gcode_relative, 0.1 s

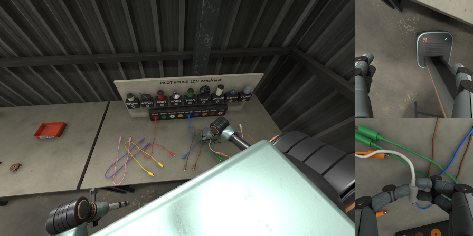R 333 -378 72, 9 -8 -99, 67 74 0, 6, tips 0 -13 129, 12 9 131, -12 10 131. L 232 247 132, 0 -1 -100, -9 -100 1, 126, tips 0 75 145, 12 -74 147, -12 -74 147. Base. Head -26 53. Camera 117 -33 799, 54 -26 -80, -44 -90 0

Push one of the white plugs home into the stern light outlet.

T1 G91 G1 X0.0 Y0.0 Z0.0 A0.0 B0.0 C0.0 S0.0
M100 (base) -0.5 0.0 1.1
